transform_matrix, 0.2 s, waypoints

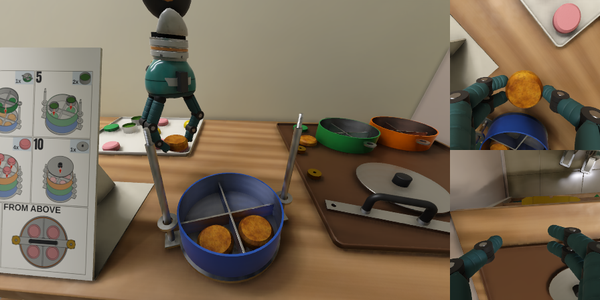R 457 -364 103, -1 0 -100, -33 95 0, 57, tips 0 -38 145, 12 37 146, -12 36 146. L 455 266 93, -4 6 -100, 92 -40 -6, 41, tips 0 30 145, 12 -29 146, -12 -29 146. Base. Head 24 30. Camera 191 37 260, 79 35 -50, 41 -91 0
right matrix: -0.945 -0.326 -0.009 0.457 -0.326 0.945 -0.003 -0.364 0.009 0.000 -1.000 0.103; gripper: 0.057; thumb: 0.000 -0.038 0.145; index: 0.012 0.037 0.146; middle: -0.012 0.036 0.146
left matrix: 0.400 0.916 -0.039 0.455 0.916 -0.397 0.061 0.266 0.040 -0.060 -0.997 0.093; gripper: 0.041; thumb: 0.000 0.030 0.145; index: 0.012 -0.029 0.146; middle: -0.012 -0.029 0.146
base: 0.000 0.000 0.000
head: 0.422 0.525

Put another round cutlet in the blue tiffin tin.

right matrix: -0.945 -0.326 -0.008 0.457 -0.326 0.945 -0.003 -0.364 0.008 0.000 -1.000 0.103; gripper: 0.058; middle: -0.012 0.037 0.146
left matrix: 0.261 0.964 -0.056 0.427 0.964 -0.257 0.069 0.218 0.052 -0.072 -0.996 0.096; gripper: 0.027; thumb: 0.000 0.021 0.143; index: 0.012 -0.022 0.145; middle: -0.012 -0.023 0.144
head: 0.420 0.523
